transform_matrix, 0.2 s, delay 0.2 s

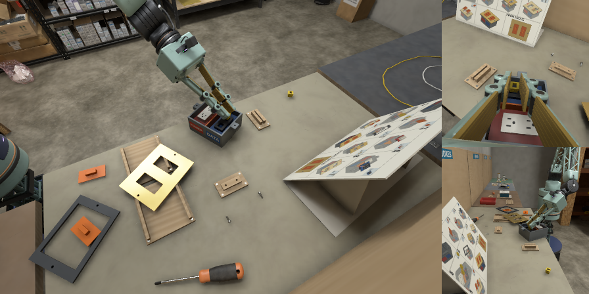R 914 -384 95, 37 -72 -58, -89 -45 0, 19. Base. Camera 689 -809 570, 25 52 -82, 89 -45 -1
matrix: 0.262 -0.892 0.368 0.914 -0.522 -0.452 -0.723 -0.384 0.812 -0.002 -0.584 0.095; gripper: 0.019
base: 0.000 0.000 0.000

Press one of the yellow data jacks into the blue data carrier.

matrix: 0.266 -0.889 0.372 0.914 -0.524 -0.458 -0.718 -0.383 0.809 -0.004 -0.588 0.084; gripper: 0.000
